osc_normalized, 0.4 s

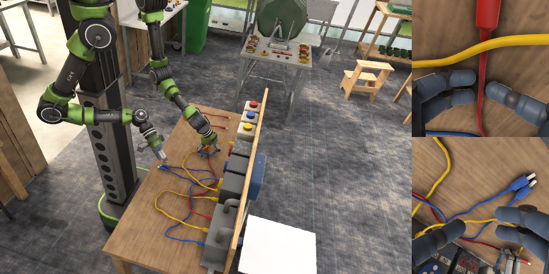R 299 -216 939, 36 0 -93, -68 69 -26, 30, tips 0 -24 130, 12 23 131, -12 23 131. L 472 -4 821, 5 -13 -99, 95 31 0, 11, tips 0 14 129, 12 -13 131, -12 -13 131. Base. Camera 650 -1029 1895, -14 73 -67, 96 26 8

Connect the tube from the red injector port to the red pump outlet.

[0.000, 0.000, 0.000, 0.000, 0.000, 0.000, 0.53, 0.000, 0.000, 0.000, 0.000, 0.000, 0.000, 0.000, 0.000, 0.000, 0.000, 0.000, 0.000, 0.000, 0.000, 0.000, 1.00, 0.000, -0.030, -0.002, 0.000, 0.037, -0.001, 0.000, 0.034, 0.002, 0.000, 0.000, 0.000]
